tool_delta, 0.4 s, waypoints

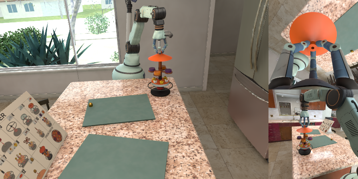R 158 357 1373, 2 100 -1, -94 1 -34, 19, tips 0 -18 146, 15 8 146, -15 9 145. Base. Camera 1590, -3 42 91, 100 6 0

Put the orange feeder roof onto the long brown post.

R500500522500500500485t500518491i481486487m519486488 B501500500
